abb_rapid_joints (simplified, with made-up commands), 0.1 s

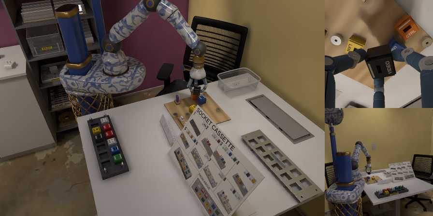R joints -3 40 -12 97 11 43 -55, 555 -51 130, 2 0 -100, 76 65 1, 42, tips 0 -30 146, 25 15 146, -24 14 146. Torso joints 525. Base. Camera 578 -1228 962, -15 75 -64, 98 18 -2
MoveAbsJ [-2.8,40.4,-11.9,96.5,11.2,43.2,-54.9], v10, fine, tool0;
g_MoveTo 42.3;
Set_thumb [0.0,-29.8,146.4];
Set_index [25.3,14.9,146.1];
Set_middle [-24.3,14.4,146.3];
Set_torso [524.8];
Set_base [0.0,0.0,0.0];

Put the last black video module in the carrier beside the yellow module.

MoveAbsJ [-3.1,35.1,-17.8,107.0,15.8,39.8,-40.4], v500, fine, tool0;
g_MoveTo 27.6;
Set_thumb [0.0,-17.3,142.0];
Set_index [10.4,5.6,140.1];
Set_middle [-10.2,6.1,140.3];
Set_base [0.1,0.0,0.0];
